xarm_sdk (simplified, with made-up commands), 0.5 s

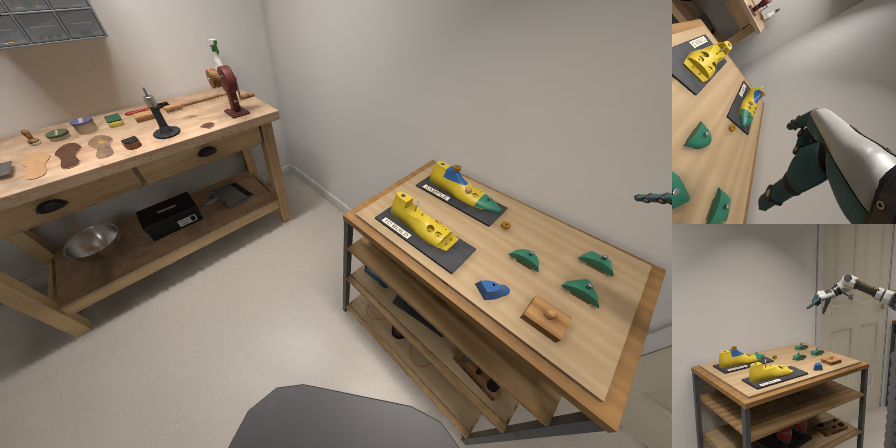R 532 -567 1082, 52 -11 -85, 67 67 32, 72, tips 15 -12 123, 15 106 124, 6 44 75, -10 40 66, -21 39 60. Base. Head 10 43. Camera 97 8 1425, 68 13 -72, 17 -99 -1
arm.set_servo_cartesian([532.5, -566.5, 1082.0, 159.3, 25.1, 126.0])
arm.set_gripper_position(637)
arm.move_thumb(15.1, -12.3, 123.0)
arm.move_index(15.4, 105.5, 123.8)
arm.move_middle(5.9, 43.7, 74.6)
arm.move_ring(-9.7, 40.5, 66.3)
arm.move_little(-21.1, 39.1, 60.0)
base.move(0.0, 0.0, 0.0)
head.move(9.8, 43.4)

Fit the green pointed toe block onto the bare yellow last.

arm.set_servo_cartesian([518.7, -570.7, 1068.9, 171.0, 32.2, 144.7])
arm.set_gripper_position(633)
arm.move_thumb(14.9, -12.0, 123.1)
arm.move_index(15.7, 105.6, 124.2)
arm.move_middle(5.8, 42.8, 75.1)
arm.move_ring(-9.8, 40.6, 66.2)
arm.move_little(-20.6, 39.0, 60.1)
base.move(0.1, -0.1, 0.0)
